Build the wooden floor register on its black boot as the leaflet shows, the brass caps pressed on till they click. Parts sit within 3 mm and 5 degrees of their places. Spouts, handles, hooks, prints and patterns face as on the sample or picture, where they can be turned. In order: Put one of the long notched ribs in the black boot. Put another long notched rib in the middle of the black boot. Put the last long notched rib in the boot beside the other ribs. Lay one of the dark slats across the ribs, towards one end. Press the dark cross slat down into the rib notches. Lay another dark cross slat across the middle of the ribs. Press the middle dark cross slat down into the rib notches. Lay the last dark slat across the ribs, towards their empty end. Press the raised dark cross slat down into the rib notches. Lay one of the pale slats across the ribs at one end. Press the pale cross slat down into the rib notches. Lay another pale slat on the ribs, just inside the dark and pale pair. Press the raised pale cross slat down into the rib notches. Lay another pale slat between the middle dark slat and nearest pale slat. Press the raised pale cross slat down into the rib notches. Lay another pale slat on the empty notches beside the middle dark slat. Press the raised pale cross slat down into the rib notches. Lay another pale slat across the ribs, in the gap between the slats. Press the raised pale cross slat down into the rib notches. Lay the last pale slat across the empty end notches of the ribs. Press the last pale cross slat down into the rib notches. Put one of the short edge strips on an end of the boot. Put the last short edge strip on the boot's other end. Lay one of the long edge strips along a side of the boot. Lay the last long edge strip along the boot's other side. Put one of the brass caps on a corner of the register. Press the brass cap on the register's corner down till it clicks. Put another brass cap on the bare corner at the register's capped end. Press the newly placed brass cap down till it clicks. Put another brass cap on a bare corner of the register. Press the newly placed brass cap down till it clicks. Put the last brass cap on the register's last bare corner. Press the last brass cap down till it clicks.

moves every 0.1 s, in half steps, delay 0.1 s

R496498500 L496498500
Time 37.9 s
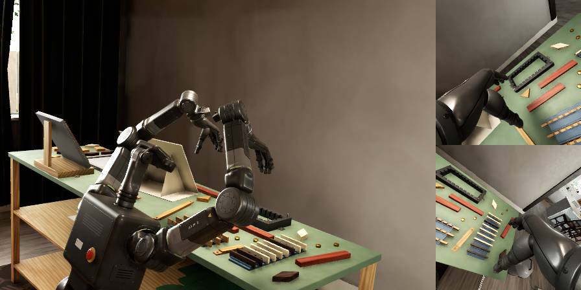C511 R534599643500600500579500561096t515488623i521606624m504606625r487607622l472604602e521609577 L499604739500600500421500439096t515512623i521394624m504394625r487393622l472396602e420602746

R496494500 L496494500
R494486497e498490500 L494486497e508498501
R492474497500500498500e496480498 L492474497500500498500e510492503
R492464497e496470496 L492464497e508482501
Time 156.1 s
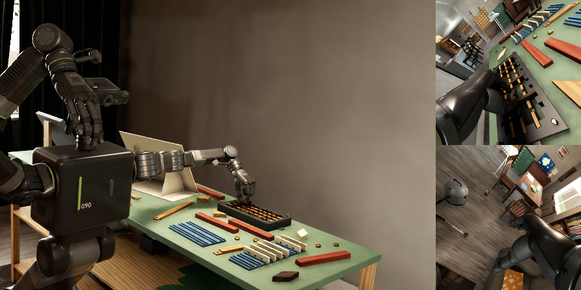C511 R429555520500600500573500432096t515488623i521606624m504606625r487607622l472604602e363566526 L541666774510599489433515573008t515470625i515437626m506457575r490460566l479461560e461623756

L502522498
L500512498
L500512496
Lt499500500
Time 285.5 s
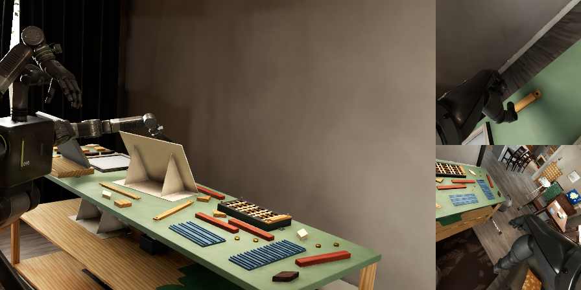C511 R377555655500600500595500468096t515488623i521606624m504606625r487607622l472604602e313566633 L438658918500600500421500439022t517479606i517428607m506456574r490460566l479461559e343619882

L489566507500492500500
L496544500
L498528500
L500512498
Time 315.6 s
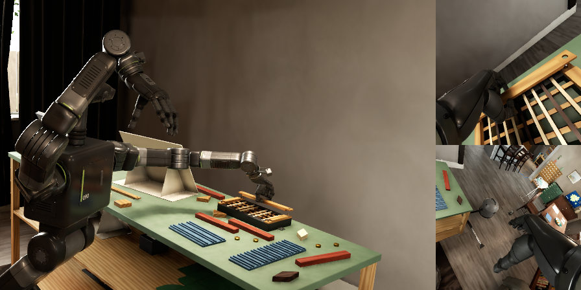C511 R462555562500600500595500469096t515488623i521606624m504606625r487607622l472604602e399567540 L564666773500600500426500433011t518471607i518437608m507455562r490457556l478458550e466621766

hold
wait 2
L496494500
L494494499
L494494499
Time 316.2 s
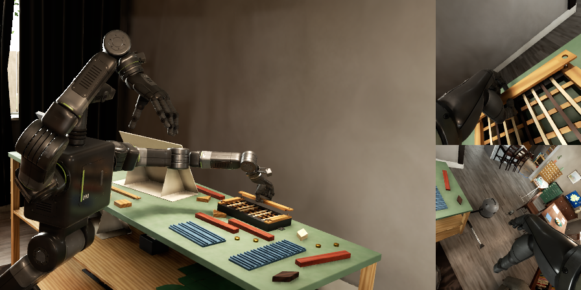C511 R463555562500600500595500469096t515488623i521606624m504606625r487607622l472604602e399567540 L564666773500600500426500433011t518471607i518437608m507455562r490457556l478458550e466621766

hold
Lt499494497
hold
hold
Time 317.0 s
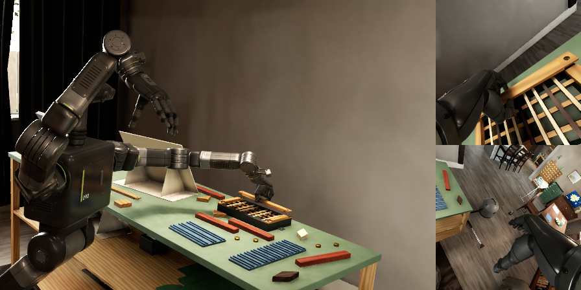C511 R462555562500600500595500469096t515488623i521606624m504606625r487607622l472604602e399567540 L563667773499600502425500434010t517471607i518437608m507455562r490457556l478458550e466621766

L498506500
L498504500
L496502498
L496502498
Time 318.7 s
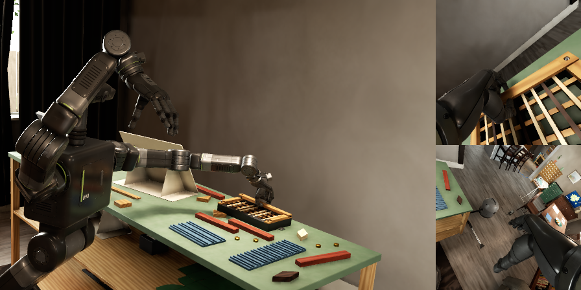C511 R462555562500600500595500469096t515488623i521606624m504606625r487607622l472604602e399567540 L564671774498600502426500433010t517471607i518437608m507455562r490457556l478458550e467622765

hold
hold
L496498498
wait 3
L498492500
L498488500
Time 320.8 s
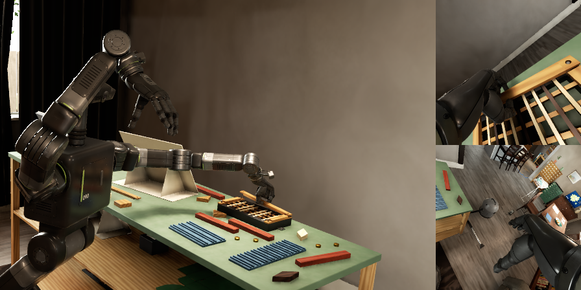C511 R462555562500600500595500469096t515488623i521606624m504606625r487607622l472604602e399567540 L564667774497600501428498431010t516471607i518437609m507455562r490457556l478458550e469621763

Lt502494497i501510494
hold
L498496496
hold
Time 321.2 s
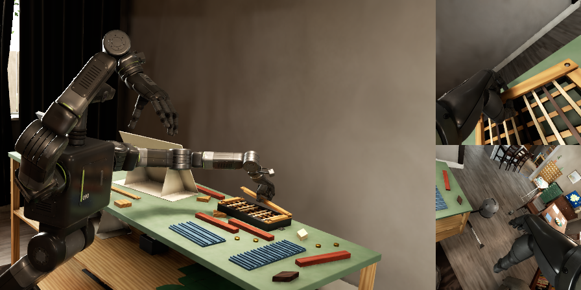C511 R462555562500600500595500469096t515488623i521606624m504606625r487607622l472604602e399567539 L564666774497600501427498431011t516471607i518437608m507455562r490457556l478458550e469621763

hold
L498500498498500498500
L496502498
L494504497498498496500
L494504497
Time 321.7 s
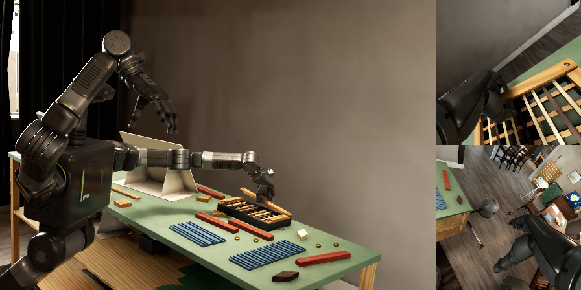C511 R462555562500600500595500469096t515488623i521606624m504606625r487607622l472604602e399567540 L564667774499600500428499431011t516471607i518437608m507455562r490457556l478458550e468621764

L494502499498498496500
L494502499
L494500499500500498500
L496498500
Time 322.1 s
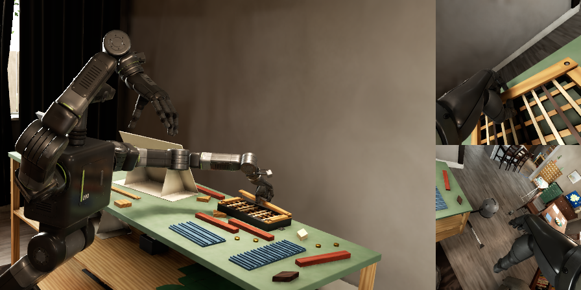C511 R462555562500600500595500469096t515488623i521606624m504606625r487607622l472604602e399567540 L564668773501600499428500431011t517471607i518437608m507455562r490457556l478458550e466622766

hold
hold
hold
L498490500
L498484500
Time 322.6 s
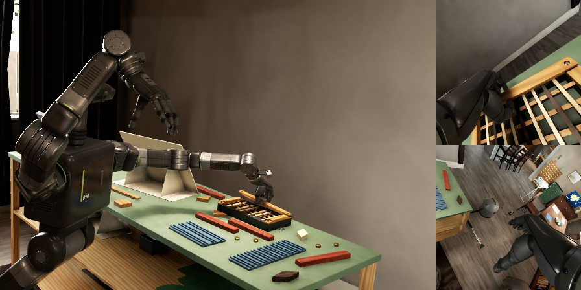C511 R462555562500600500595500469096t515488623i521606624m504606625r487607622l472604602e399567540 L564668774501600499428500431011t517471607i518437608m507455562r490457556l478458550e466622766

L498480500
L496482500
L496486500
hold
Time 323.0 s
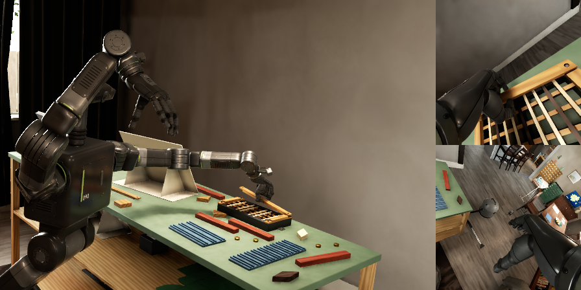C511 R463555562500600500595500469096t515488623i521606624m504606625r487607622l472604602e399567540 L564665773501600499428500431011t517471607i518437608m507455562r490457556l478458550e466621766

hold
hold
L496498500498498498500
L496500500496500498500
L498502502496500496500
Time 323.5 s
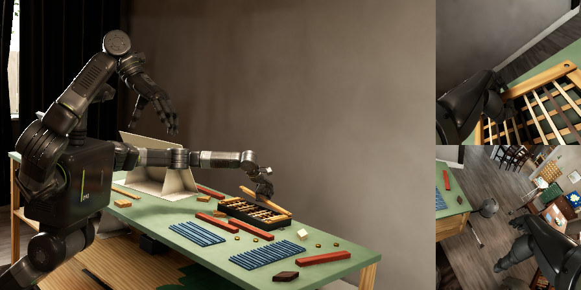C511 R462555562500600500595500469096t515488623i521606624m504606625r487607622l472604602e399567540 L564665773501600499428500431011t517471607i518437608m507455562r490457556l478458550e466621766

L498502502496500496500
L496504502496500496500
L496504500496500498500
L496502500496500498500
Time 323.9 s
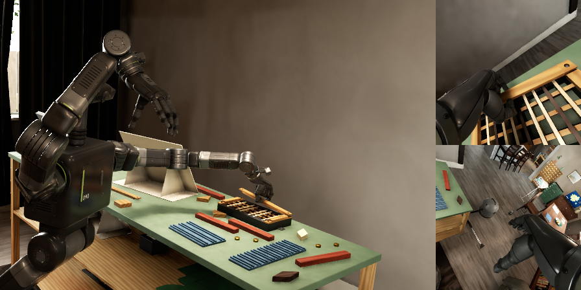C511 R462555562500600500595500469096t515488623i521606624m504606625r487607622l472604602e399567540 L564667774504600496428500431011t518471607i518437608m507455562r490457556l478458550e464622767

L496502500496500498500
hold
L498498500
hold
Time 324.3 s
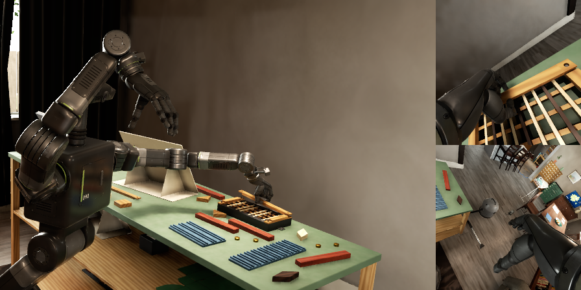C511 R463555562500600500595500469096t515488623i521606624m504606625r487607622l472604602e399567540 L564668774505600494428499431011t518471607i518437608m507455562r490457556l478458550e464622768

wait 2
L496490500
L496486500
L498482500
L498484500
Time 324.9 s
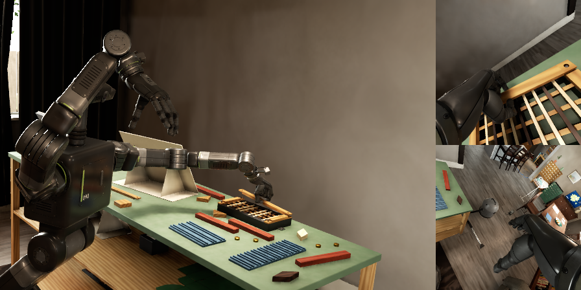C511 R463555562500600500595500469096t515488623i521606624m504606625r487607622l472604602e399567540 L564667774505600494427499431011t518471607i518437608m507455562r490457556l478458550e464622768

L496488500
L496492500
hold
hold
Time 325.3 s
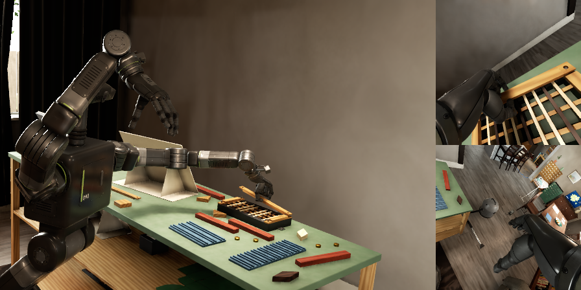C511 R462555562500600500595500469096t515488623i521606624m504606625r487607622l472604602e399567540 L564665773505600494427499431011t518471607i518437608m507455562r490457556l478458550e464621768

L498498502498500498500
L496500502498500496500
L496502502496500496500
L496502502
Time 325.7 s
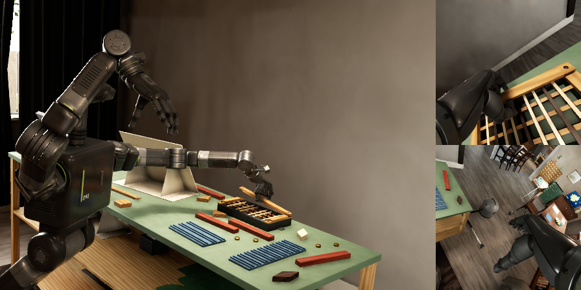C511 R462555562500600500595500469096t515488623i521606624m504606625r487607622l472604602e399567540 L564666774506600493427500431011t518471607i518437608m507455562r490457556l478458550e463621769

L496502502496500496500
L496502500
L496502500496500496500
L498502502
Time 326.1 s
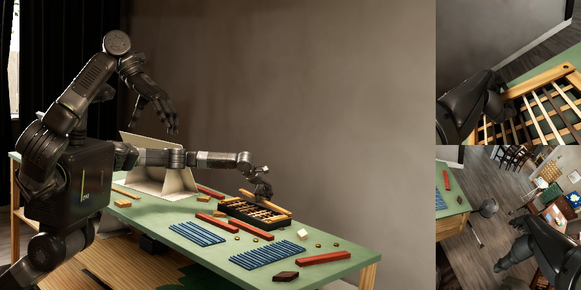C511 R462555562500600500595500469096t515488623i521606624m504606625r487607622l472604602e399567540 L564667774509599491427500432011t518471607i518437608m507455562r490457556l478458550e462622770

hold
hold
L496496500
hold
hold
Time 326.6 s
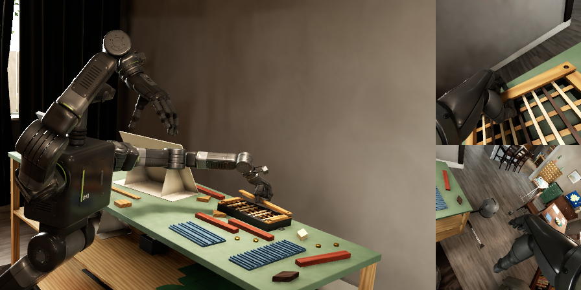C511 R463555562500600500595500469096t515488623i521606624m504606625r487607622l472604602e399567540 L564667774509599490427500432011t518471607i518437608m507455562r490457556l478458550e462622770

hold
L496496500
L494498497
L494500497500502500500
L496502498
L496502500t499494497i502509495
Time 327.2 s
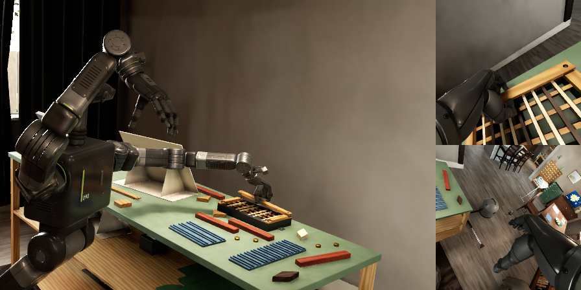C511 R462555562500600500595500469096t515488623i521606624m504606625r487607622l472604602e399567540 L563668773509599490426500432011t518471607i518437608m507455562r490457556l478458550e461622770

L496502500
L496502500
L498502498
hold
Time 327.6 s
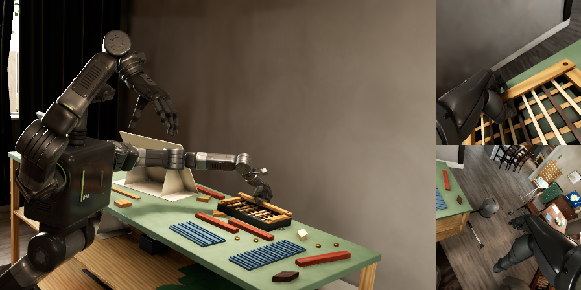C511 R463555562500600500595500469096t515488623i521606624m504606625r487607622l472604602e399567540 L563669774509599490426500432011t518471607i518437608m507455562r490457556l478458550e461623770

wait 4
L498496498
hold
hold
hold
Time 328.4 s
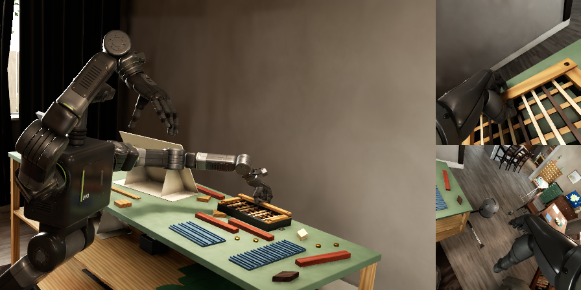C511 R462555562500600500595500469096t515488623i521606624m504606625r487607622l472604602e399567540 L563670773509599490426500432011t518471607i518437608m507455562r490457556l478458550e461623770

hold
L498498500498498498500
hold
L496500500498500498500
L496500498498500498500e495492506
L496500498498500498500
